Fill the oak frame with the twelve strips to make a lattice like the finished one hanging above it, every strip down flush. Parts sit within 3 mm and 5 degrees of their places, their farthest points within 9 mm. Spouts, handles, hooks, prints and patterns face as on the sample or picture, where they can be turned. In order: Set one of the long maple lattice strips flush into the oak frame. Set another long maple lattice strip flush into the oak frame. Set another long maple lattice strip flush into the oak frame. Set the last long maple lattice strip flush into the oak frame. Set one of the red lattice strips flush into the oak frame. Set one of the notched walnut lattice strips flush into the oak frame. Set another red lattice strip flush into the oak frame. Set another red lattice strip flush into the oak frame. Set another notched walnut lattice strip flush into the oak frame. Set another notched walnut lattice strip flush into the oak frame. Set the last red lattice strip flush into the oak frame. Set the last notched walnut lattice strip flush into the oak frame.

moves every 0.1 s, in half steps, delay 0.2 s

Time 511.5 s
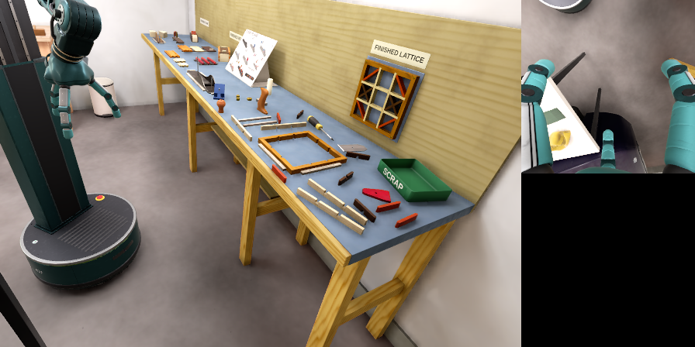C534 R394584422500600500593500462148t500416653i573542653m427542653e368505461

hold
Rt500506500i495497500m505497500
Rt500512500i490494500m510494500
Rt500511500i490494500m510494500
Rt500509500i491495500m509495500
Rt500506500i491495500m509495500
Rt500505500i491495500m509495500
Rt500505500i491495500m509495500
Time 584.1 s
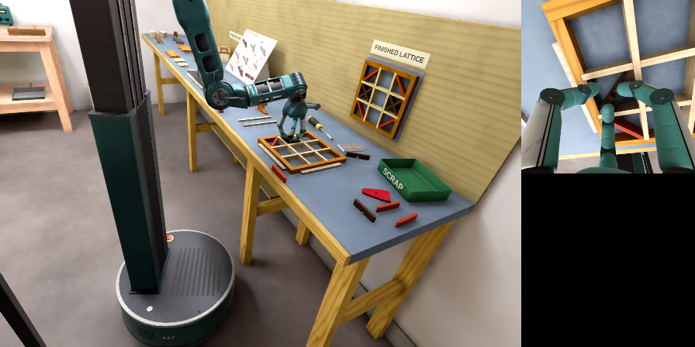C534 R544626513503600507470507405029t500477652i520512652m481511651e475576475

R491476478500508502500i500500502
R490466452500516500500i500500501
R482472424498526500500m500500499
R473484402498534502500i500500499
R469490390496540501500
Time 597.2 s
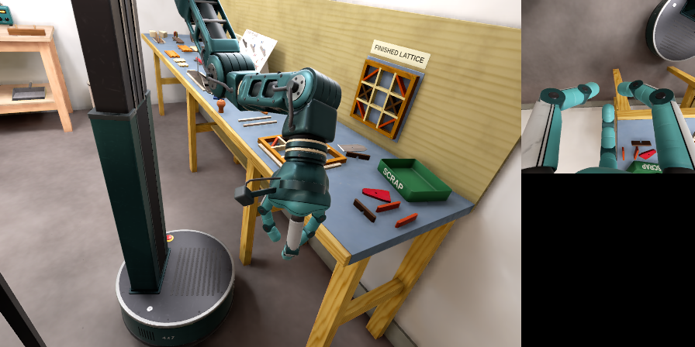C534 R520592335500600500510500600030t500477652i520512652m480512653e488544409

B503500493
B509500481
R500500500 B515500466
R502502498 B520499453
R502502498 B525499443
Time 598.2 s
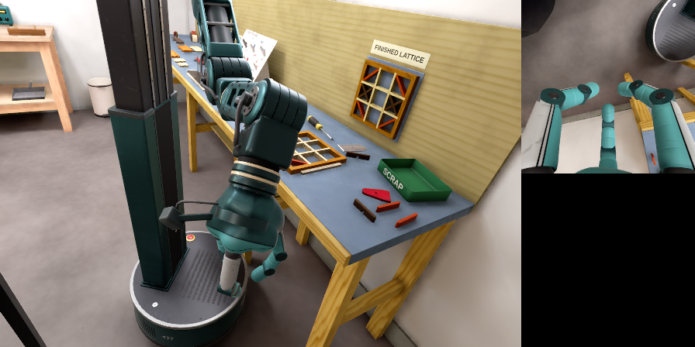C534 R499592315500600500536500593030t500477652i520512652m480512653e488544396

B531498431
B527498439
B523499448
R499500503 B518499460
B513499472
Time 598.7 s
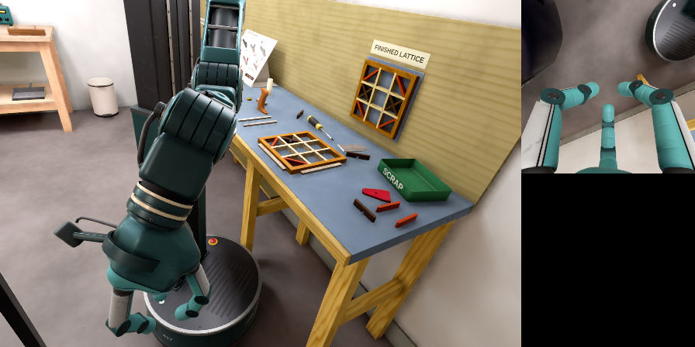C534 R474592302500600500558500581030t500477652i520512652m480512653e484544382

R501498502 B507500486
R503498501 B502500499
B500500509
B499500518
B500500527
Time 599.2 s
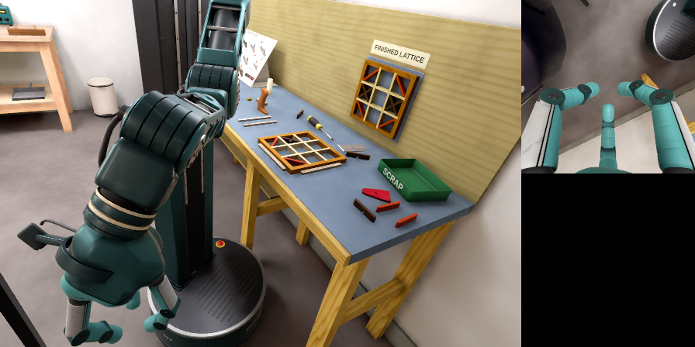C534 R468592299500600500564500577030t500477652i520512652m480512653e482544378

R504500500 B500500535
B500500542
B500500549
B501500556
R501498502 B501500562
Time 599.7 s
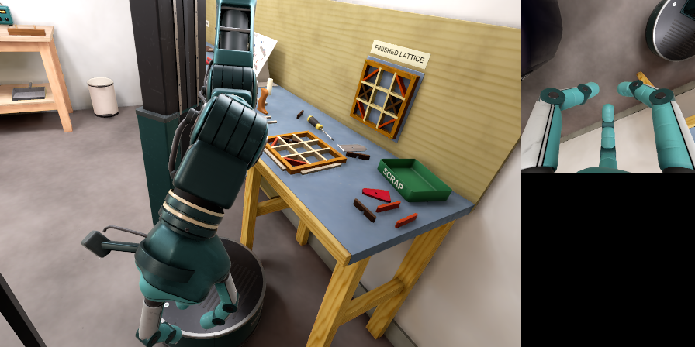C534 R488592301500600500554500584030t500477652i520512652m480512653e491544380

R502500501 B500500568
B500500572
B500500577
B500500579
B500500582
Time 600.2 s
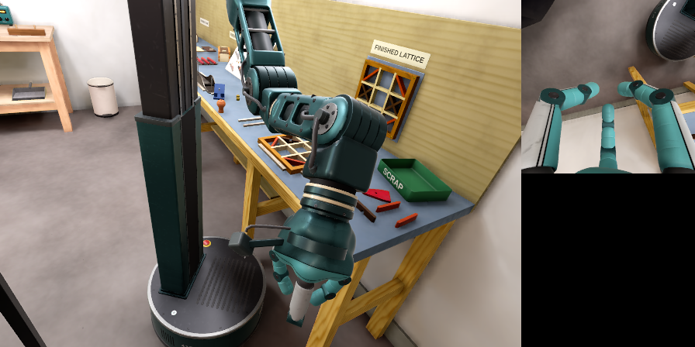C534 R526592310500600500531500595030t500477652i520512652m480512653e509544388

B501500583
B501500584
B501500584
B500500582
B500500579
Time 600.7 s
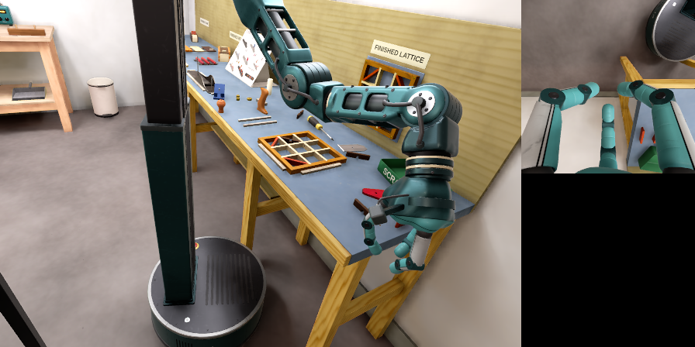C534 R569592335500600500501500600030t500477652i520512652m480512653e528544403

B500500576
B500500572
B500500568
B501500562
B501500556
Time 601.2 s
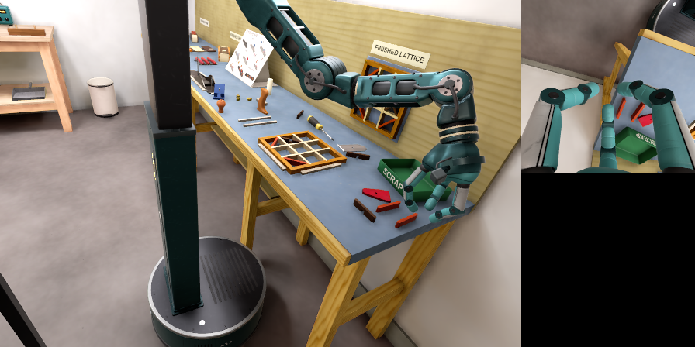C534 R599592368500600500473500596030t500477652i520512652m480512653e542544422

B500500548
B500500541
B500500533
R498500496 B500500525
R500500497 B500500517
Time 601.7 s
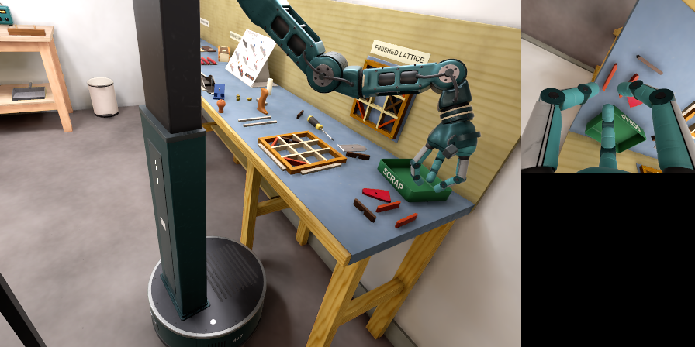C534 R614592394500600500455500589030t500477652i520512652m480512653e548544438

R500498497 B500500508
hold
R499500499
hold
hold
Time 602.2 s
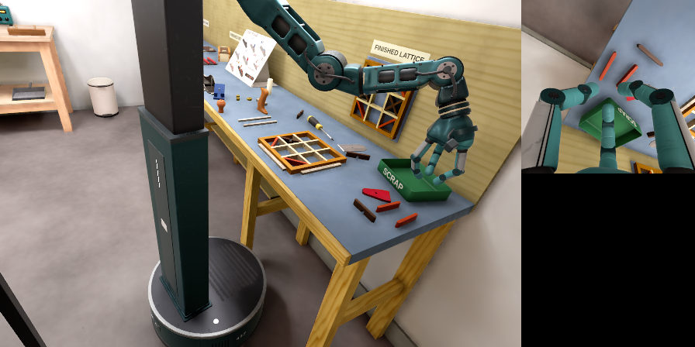C534 R617592400500600500451500587030t500477652i520512652m480512653e549544442

hold
hold
R500504500
R500516500e500516500
R500532500e500534500
R500544500e500544500
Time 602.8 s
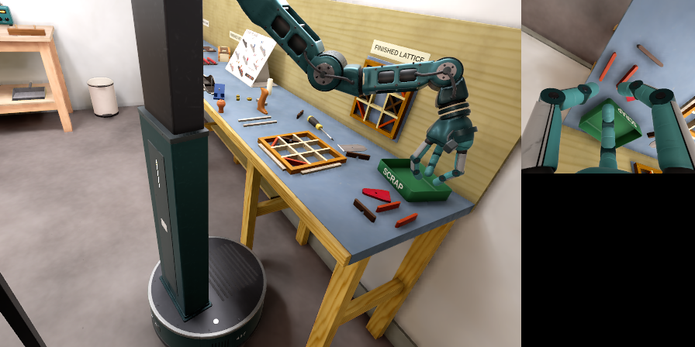C534 R617592400500600500451500587030t500477652i520512652m480512653e548544442

R500550500e499544501
R500550500e499542501
R500544500e500542500
R500540500e500542500
R500542500e500542500
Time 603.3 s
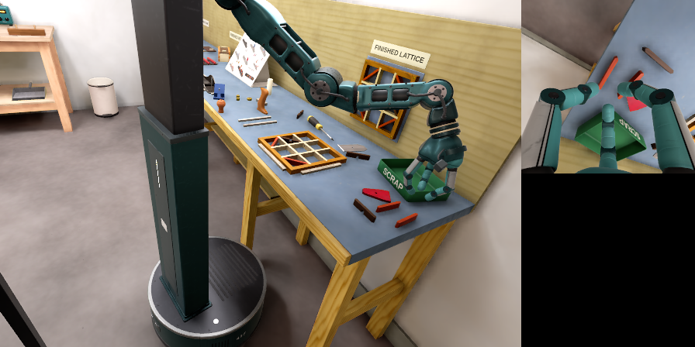C534 R616605400500600500451500587030t500477652i520512652m480512653e548555442

R500540500e500542500
R499542501e500544500
R500540500e500542500
R500540500e500542500
R500532500e500542500
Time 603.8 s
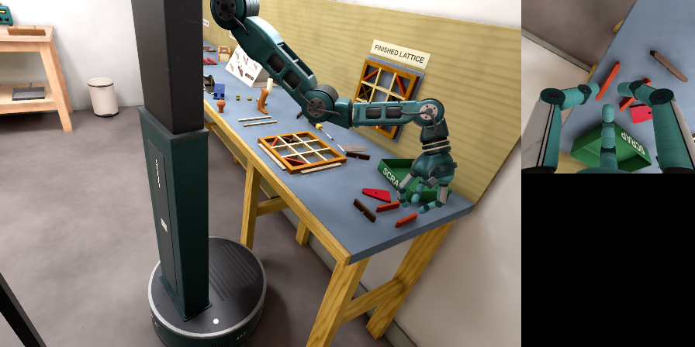C534 R616616400500600500452500587030t500477652i520512652m480512653e548566442

R499520501e500532500
hold
hold
R500502500
hold
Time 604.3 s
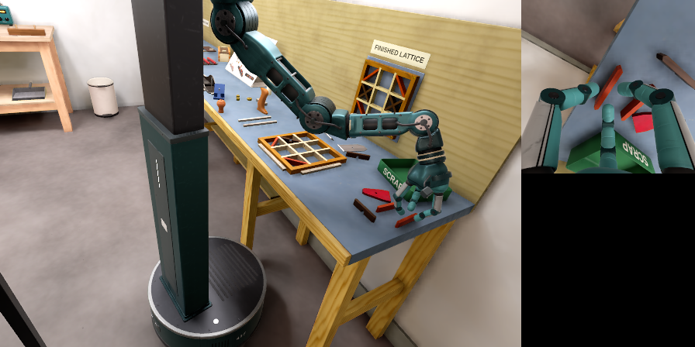C534 R617622400500600500452500587030t500477652i520512652m480512653e548575442

hold
R500500500 E494499
E473497
E443493
E417490
E409490
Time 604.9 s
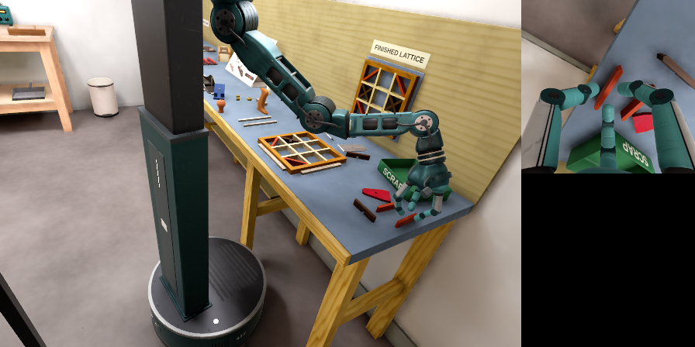C534 R617622400500600500452500587030t500477652i520512652m480512653e548575442

E424491
hold
hold
hold
hold
